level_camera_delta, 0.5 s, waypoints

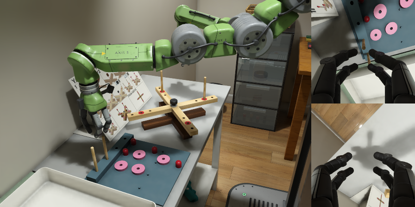R 119 563 1438, 0 100 0, 42 0 -91, 45, tips 19 -30 147, 18 30 147, -18 30 146, -18 -30 146. L -226 535 779, 0 100 0, 73 0 -69, 22, tips 19 19 146, 18 -19 146, -18 -19 146, -18 18 146. Base. Camera 703, -3 49 87, 100 5 0

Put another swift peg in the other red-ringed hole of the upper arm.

R500500500500500500501i500500500m500500500r500499500 L500525499500500500499t500499500i500499500m500500500r500500500 B500500500
